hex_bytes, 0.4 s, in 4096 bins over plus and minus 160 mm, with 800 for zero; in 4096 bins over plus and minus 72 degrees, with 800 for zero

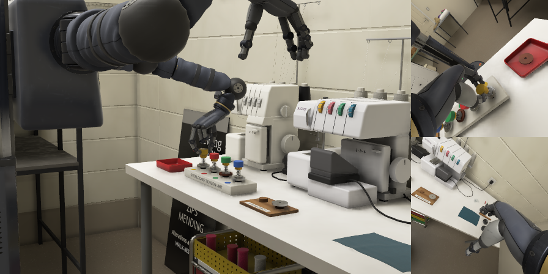R 123 -4 1038, 0 100 0, 91 0 42, 96, tips 15 -12 123, 21 106 124, 4 106 125, -13 107 122, -28 104 102. L -4 301 1729, 0 100 0, 93 0 37, 21, tips 15 -28 124, 25 -64 125, 6 -65 125, -10 -43 56, -22 -41 51. Base. Camera 1134, 0 15 99, 100 -1 0

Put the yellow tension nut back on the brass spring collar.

8008008008008008000008008008008008008008008008008008008008008008007F48038097F680453CB0580B8A381681377A80580178A806800800800800800800800800800
